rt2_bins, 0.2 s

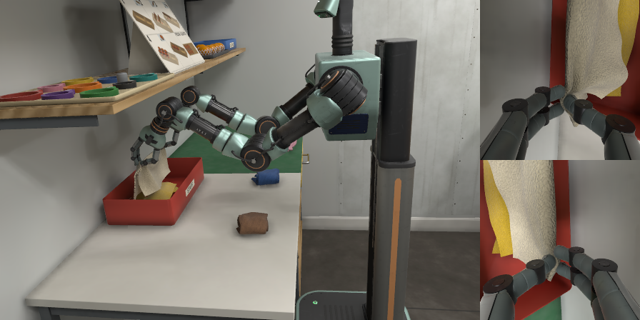R 745 -108 212, 62 10 -78, 78 -1 62, 0, tips 0 -13 144, 12 1 146, -12 2 146. L 747 93 213, 62 -11 -78, -78 1 -62, 0, tips 0 12 144, 12 -2 147, -12 -2 145. Base. Camera 181 1307 630, 16 -93 -32, -99 -15 -7

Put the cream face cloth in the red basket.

0 116 128 119 129 144 128 255 128 128 128 128 128 128 128 128 128 116 128 119 129 146 128 255 128 128 128 128 128 128 128 128 128 128 128 128
